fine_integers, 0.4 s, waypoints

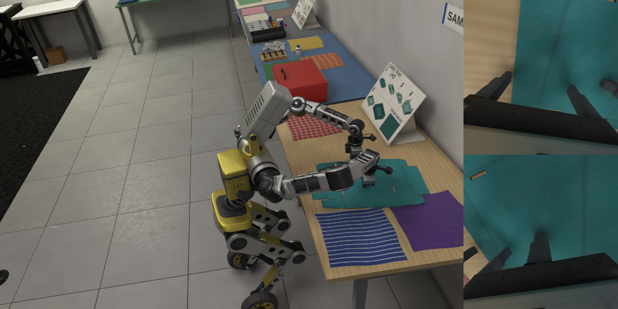R 491 -180 816, 9 25 -97, -30 -92 -26, 0. L 514 -39 825, -1 -5 -100, -31 -95 5, 110. Base. Camera -216 -1299 2006, 9 80 -59, 96 -23 -15
49080,-18000,81585,-28443,4534,-660,0,51445,-3884,82467,30539,-4927,-107,11000,0,0,0

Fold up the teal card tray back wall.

49014,-18013,81030,-28459,4546,-570,0,51544,-3773,81099,30553,-4924,-115,11000,-14,1,0
